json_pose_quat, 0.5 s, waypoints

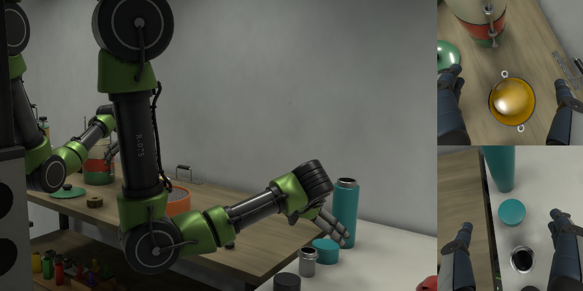R 542 -369 893, 66 -9 -74, -14 -99 0, 126, tips 0 -75 146, 12 74 147, -12 74 147. L 651 412 933, 35 48 -81, 87 -49 8, 126, tips 0 85 140, 12 -84 141, -12 -84 141. Base. Camera -449 -790 1322, 79 58 -21, 59 -81 2
{"right": {"position": [0.542, -0.369, 0.893], "rotation": [0.025, 0.931, -0.064, 0.358], "gripper": 0.126, "thumb": [0.000, -0.075, 0.146], "index": [0.012, 0.074, 0.147], "middle": [-0.012, 0.074, 0.147]}, "left": {"position": [0.651, 0.412, 0.933], "rotation": [0.123, -0.813, -0.491, -0.287], "gripper": 0.126, "thumb": [0.000, 0.085, 0.140], "index": [0.012, -0.084, 0.141], "middle": [-0.012, -0.084, 0.141]}, "base": [0.000, 0.000, 0.000]}

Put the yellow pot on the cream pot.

{"left": {"position": [0.647, 0.358, 0.890], "rotation": [0.143, -0.838, -0.456, -0.264], "index": [0.012, -0.084, 0.140]}}
